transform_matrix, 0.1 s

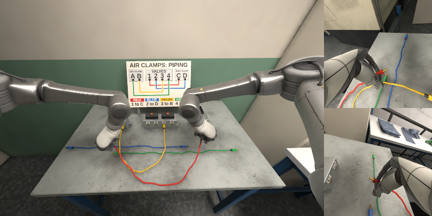R 496 -212 94, 22 2 -97, -44 -89 -12, 0, tips 18 40 122, 19 62 122, 7 49 68, -11 46 60. L 464 232 98, 29 -1 -96, 71 -66 22, 0, tips 18 -39 121, 19 -62 122, 7 -48 67, -11 -46 60. Base. Camera 142 -1 579, 78 -2 -63, -2 -100 0
right matrix: 0.868 -0.443 0.223 0.496 -0.459 -0.888 0.024 -0.212 0.188 -0.123 -0.974 0.094; gripper: 0.000; thumb: 0.018 0.040 0.122; index: 0.019 0.062 0.122; middle: 0.007 0.049 0.068; ring: -0.011 0.046 0.060
left matrix: 0.638 0.714 0.290 0.464 0.748 -0.664 -0.011 0.232 0.185 0.224 -0.957 0.098; gripper: 0.000; thumb: 0.018 -0.039 0.121; index: 0.019 -0.062 0.122; middle: 0.007 -0.048 0.067; ring: -0.011 -0.046 0.060
base: 0.000 0.000 0.000

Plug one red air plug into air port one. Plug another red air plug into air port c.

right matrix: 0.932 -0.310 0.188 0.506 -0.318 -0.948 0.012 -0.221 0.175 -0.071 -0.982 0.086; thumb: 0.021 0.066 0.108; index: 0.025 0.038 0.106; middle: 0.007 0.048 0.068; ring: -0.011 0.046 0.061
left matrix: 0.703 0.643 0.304 0.471 0.684 -0.729 -0.040 0.200 0.196 0.236 -0.952 0.094; thumb: 0.020 -0.064 0.108; index: 0.024 -0.041 0.108; middle: 0.007 -0.048 0.068; ring: -0.011 -0.046 0.061
